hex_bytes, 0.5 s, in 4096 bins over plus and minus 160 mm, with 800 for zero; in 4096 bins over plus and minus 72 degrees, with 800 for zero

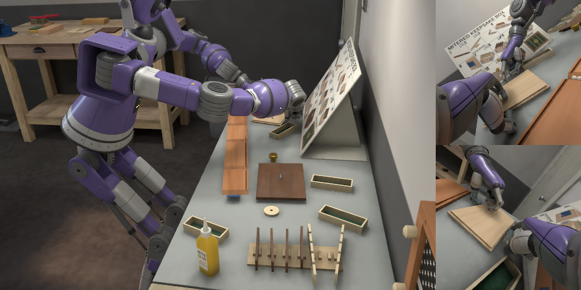R 231 648 1379, 5 98 18, 26 -19 95, 0, tips 33 78 95, 28 110 121, 6 40 64, -10 37 59. L 142 642 1492, 28 95 -14, -85 31 42, 15, tips 17 -26 107, 17 -68 108, 6 -43 74, -10 -40 66. Base. Camera 1507, -3 46 89, 100 6 0

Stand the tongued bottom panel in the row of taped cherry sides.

7FF805808800800800FFF80080080080A8028098008008008008008007FB79E73C83F7FE802D7E800800800800800800800800800800800800800800800
